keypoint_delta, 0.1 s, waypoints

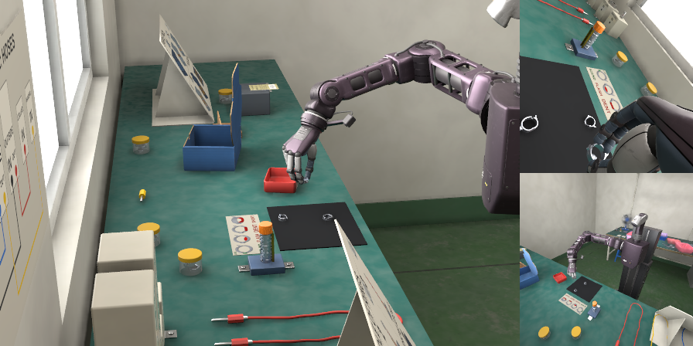R 85 736 1831, 1 100 0, -72 1 -70, 15, tips 12 23 105, 20 50 106, 6 49 105, -8 34 50, -18 34 45. Base. Camera 819, -1 37 93, 100 2 0

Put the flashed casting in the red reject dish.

R481510610487500491509500509t501510498i499495498m499496498r500499501l500499501 B500500500
